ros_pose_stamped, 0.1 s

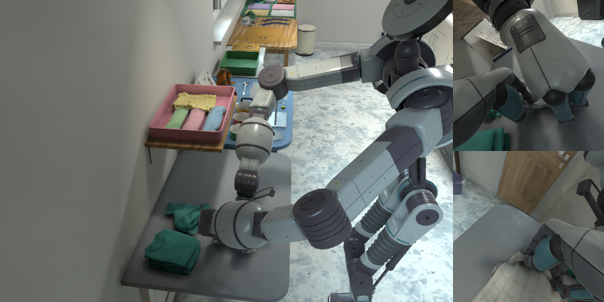R 553 263 770, 0 -3 -100, 9 100 -3, 0, tips 19 51 152, 26 68 154, 6 63 152. L 648 241 769, 1 -7 -100, -7 99 -7, 0, tips 21 -50 152, 31 -68 154, 5 -69 154. Base. Camera 456 1285 1892, 13 -82 -56, -99 -15 -1
right_pose: {position: {x: 0.5531, y: 0.2630, z: 0.7701}, orientation: {x: 0.047, y: 0.999, z: -0.016, w: 0.003}}
right_gripper: {position: 0.0000}
right_thumb: {thumb_x: 0.0192, thumb_y: 0.0514, thumb_z: 0.1516}
right_index: {index_x: 0.0258, index_y: 0.0676, index_z: 0.1539}
right_middle: {middle_x: 0.0058, middle_y: 0.0629, middle_z: 0.1523}
left_pose: {position: {x: 0.6485, y: 0.2407, z: 0.7687}, orientation: {x: -0.038, y: 0.999, z: -0.036, w: 0.002}}
left_gripper: {position: 0.0000}
left_thumb: {thumb_x: 0.0213, thumb_y: -0.0504, thumb_z: 0.1517}
left_index: {index_x: 0.0305, index_y: -0.0683, index_z: 0.1537}
left_middle: {middle_x: 0.0051, middle_y: -0.0690, middle_z: 0.1535}
base: {forward: 0.0000, left: 0.0000, turn_left: 0.000}

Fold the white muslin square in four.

right_pose: {position: {x: 0.5502, y: 0.2573, z: 0.7916}, orientation: {x: 0.047, y: 0.999, z: -0.001, w: 0.004}}
right_thumb: {thumb_x: 0.0253, thumb_y: 0.0777, thumb_z: 0.1398}
right_index: {index_x: 0.0286, index_y: 0.0474, index_z: 0.1451}
right_middle: {middle_x: 0.0061, middle_y: 0.0582, middle_z: 0.1491}
left_pose: {position: {x: 0.6474, y: 0.2375, z: 0.7893}, orientation: {x: -0.038, y: 0.999, z: -0.003, w: 0.001}}
left_thumb: {thumb_x: 0.0247, thumb_y: -0.0771, thumb_z: 0.1397}
left_index: {index_x: 0.0290, index_y: -0.0512, index_z: 0.1459}
left_middle: {middle_x: 0.0061, middle_y: -0.0613, middle_z: 0.1496}
